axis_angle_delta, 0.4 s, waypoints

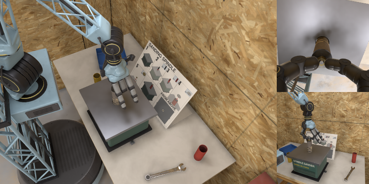R 431 -140 321, 0 0 -100, 24 -97 -1, 9, tips 0 -19 158, 30 111 168, 0 13 160, -30 107 171. Camera 265 -768 1183, 23 53 -81, 93 -37 2

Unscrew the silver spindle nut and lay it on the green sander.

position: 0.0 -0.1 0.0; rotation: 0.00 -0.01 1.00 38.0; gripper: 0.0; thumb: 0.0 0.6 -0.3; index: 0.0 -1.2 0.7; middle: 0.0 -0.8 -0.4; ring: 0.0 0.1 -0.1
